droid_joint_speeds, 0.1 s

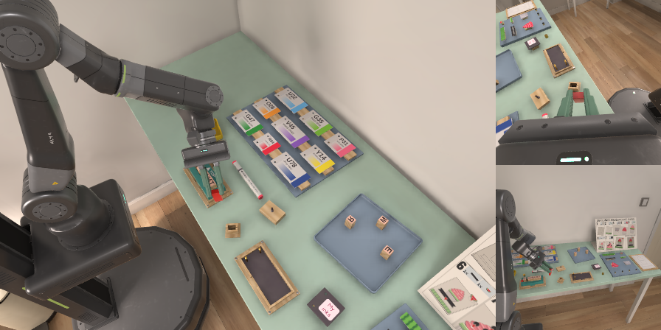R joints 7 31 97 130 -70 127, 426 -162 911, -18 -70 -69, -96 28 -4, 19. Torso joints 390. Base. Camera 378 -638 1651, 17 56 -81, 90 -43 -11

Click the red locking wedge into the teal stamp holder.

[-0.65, -0.08, 0.17, 0.03, -0.09, 0.09, 0.88, 0.001, 0.000, 0.000, 0.00]
